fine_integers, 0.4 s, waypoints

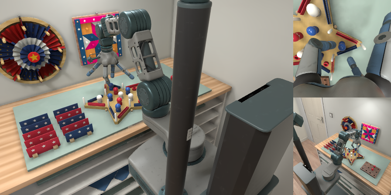R 638 -5 101, 0 0 -100, 70 -71 0, 52, tips 0 -36 158, 124 0 138, 0 35 157, -124 0 138. Base. Camera -294 425 630, 68 -49 -55, -59 -81 -1
63779,-453,10103,29072,11882,30,5206,0,-3590,15755,12396,0,13820,0,3516,15723,-12393,0,13823,0,0,0

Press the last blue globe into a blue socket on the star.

63699,-463,11137,29079,11881,2,5575,0,-3889,15855,12320,0,13867,0,3816,15823,-12339,0,13840,-4,0,-4
